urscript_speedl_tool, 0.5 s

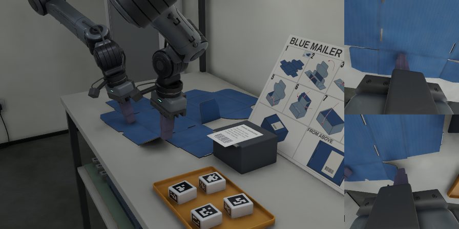R -36 465 1003, -9 99 13, 56 16 -81, 0. L -153 494 1188, 22 97 4, 57 -10 -82, 0. Base. Camera 511, -2 38 93, 100 4 0

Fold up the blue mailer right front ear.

speedl(in_tool([-0.003, -0.085, -0.013, 0.14, 0.24, 0.00]), a=5) # right
rq_move(254) # right
speedl(in_tool([0.000, 0.000, 0.000, 0.00, 0.00, 0.00]), a=5) # left
rq_move(255) # left
set_base([0.000, 0.000, 0.000])
